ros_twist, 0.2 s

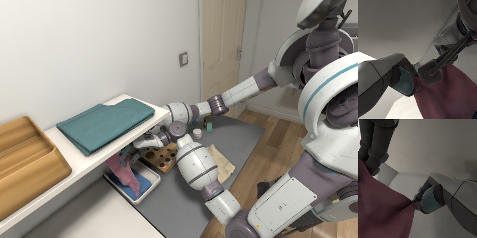R 910 170 222, 55 55 -62, 44 44 78, 0, tips 18 48 154, 30 59 154, 5 60 154. L 748 216 219, 52 54 -66, -47 -48 -75, 0, tips 22 -52 150, 29 -69 153, 6 -68 152. Base. Camera 352 606 755, 28 -78 -57, -96 -27 -9

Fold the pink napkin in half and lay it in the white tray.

right_twist: {linear: {x: 0.013, y: 0.025, z: 0.032}, angular: {x: 0.11, y: -0.11, z: 0.00}}
right_gripper: {position: 0.000}
right_thumb: {thumb_x: 0.000, thumb_y: 0.000, thumb_z: 0.000}
right_index: {index_x: 0.000, index_y: 0.000, index_z: 0.000}
right_middle: {middle_x: 0.000, middle_y: 0.000, middle_z: 0.000}
left_twist: {linear: {x: 0.011, y: 0.039, z: 0.035}, angular: {x: 0.09, y: -0.06, z: 0.00}}
left_gripper: {position: 0.000}
left_thumb: {thumb_x: 0.000, thumb_y: 0.000, thumb_z: 0.000}
left_index: {index_x: 0.000, index_y: 0.000, index_z: 0.000}
left_middle: {middle_x: 0.000, middle_y: 0.000, middle_z: 0.000}
cmd_vel: {linear: {x: 0.000, y: 0.000}, angular: {z: 0.00}}
